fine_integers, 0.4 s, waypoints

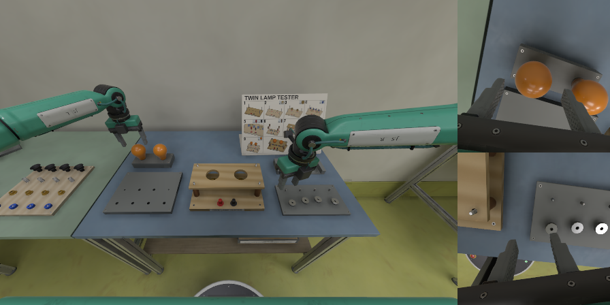R 451 -201 126, 0 0 -100, 30 -95 0, 44. L 668 419 130, 0 0 -100, 17 -99 0, 79. Base. Head 0 42. Camera 138 1 553, 74 0 -67, 0 -100 0
45136,-20091,12558,-31031,-4836,-16,4440,66795,41894,12963,31284,2634,-77,7891,0,0,0,13,7346

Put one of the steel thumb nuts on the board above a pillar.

43789,-23952,6158,-30694,-6774,35,3841,66833,41855,12946,31297,2636,-78,7891,-2,2,-5,-17,7341
